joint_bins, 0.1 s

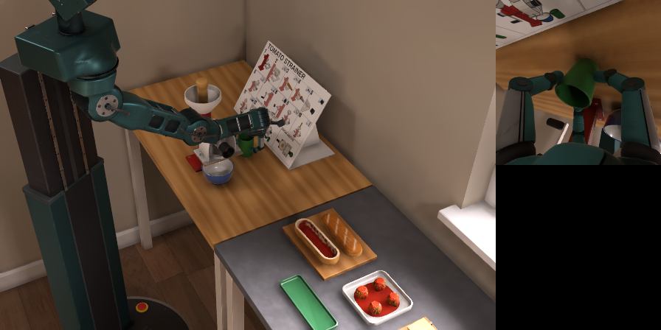R joints -69 46 35 55 -55 130, 156 582 916, -41 11 -91, 21 -95 -22, 53, tips 0 -35 152, 31 18 152, -30 17 152. Torso joints 765. Base. Camera 1172 -993 2335, -42 65 -63, 84 54 0

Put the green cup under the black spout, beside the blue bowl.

128 126 136 125 125 134 67 128 128 128 128 128 128 128 128 128 128 128 128 128
